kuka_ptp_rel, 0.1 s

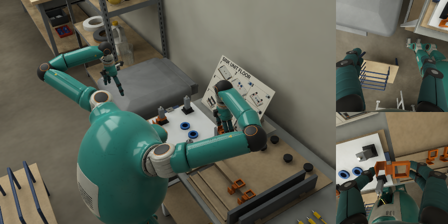R joints 105 67 -75 114 -73 91 0, 408 -167 1048, -1 -1 -100, -35 -94 1, 69, tips 0 -43 145, 12 43 146, -12 43 146. L joints 101 135 -78 131 -66 93 -71, 221 454 1076, 0 0 -100, 0 -100 0, 126, tips 0 75 145, 12 -74 147, -12 -74 147. Torso joints 471. Base. Camera -445 -988 2158, 44 63 -64, 77 -63 -9

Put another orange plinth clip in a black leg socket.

R: PTP_REL {A1 0.40, A2 -1.52, A3 -0.50, A4 -1.97, A5 0.28, A6 0.00, A7 6.07}
R: GRIP(54.3)
